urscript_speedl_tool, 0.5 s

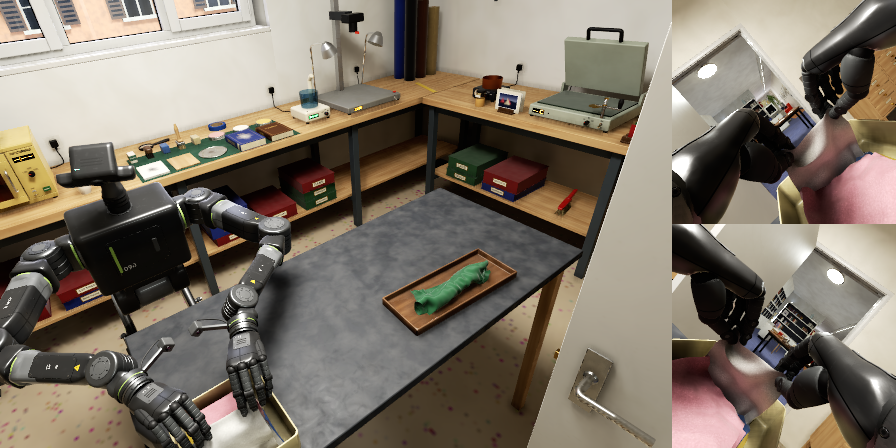R -304 704 404, 56 74 -38, 65 -67 -35, 0, tips 16 44 121, 22 59 126, 4 57 125, -13 51 122, -27 53 109. L -226 705 463, 21 74 -64, -16 67 72, 0, tips 17 -45 122, 23 -56 127, 4 -52 125, -13 -47 121, -28 -49 109. Base. Camera 823, -4 54 84, 100 8 0

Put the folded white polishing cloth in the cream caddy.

speedl(in_tool([0.019, -0.043, -0.019, -0.05, -0.03, 0.00]), a=5) # right
rq_move(255) # right
set_thumb([0.000, 0.000, 0.000]) # right
set_index([0.000, 0.000, 0.000]) # right
set_middle([0.000, 0.000, 0.000]) # right
set_ring([0.000, 0.000, 0.000]) # right
set_little([0.000, 0.000, 0.000]) # right
speedl(in_tool([0.019, 0.043, -0.019, 0.04, -0.02, 0.01]), a=5) # left
rq_move(255) # left
set_thumb([0.000, 0.000, 0.000]) # left
set_index([0.000, 0.000, 0.000]) # left
set_middle([0.000, 0.000, 0.000]) # left
set_ring([0.000, 0.000, 0.000]) # left
set_little([0.000, 0.000, 0.000]) # left
set_base([0.000, 0.000, 0.000])
